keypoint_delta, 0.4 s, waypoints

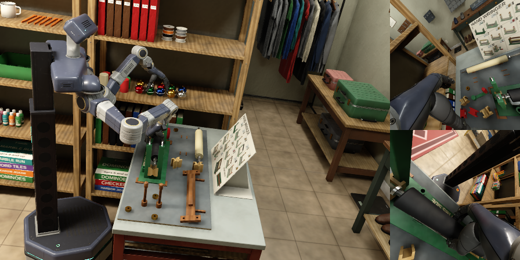R -56 1006 1720, 32 92 20, -95 32 6, 38, tips 14 21 124, 24 73 126, 7 75 125, -10 43 56, -22 42 51. L -97 814 1989, 0 100 0, -92 0 -38, 96, tips 15 12 123, 21 -106 124, 4 -106 125, -13 -107 122, -28 -104 102. Base. Camera 1114, 7 46 89, 99 -14 0

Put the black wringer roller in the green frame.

R498518500487504501513496499t504545480i497474492m498475490r500500500l501499500 L499500500501501501501500501 B500500500
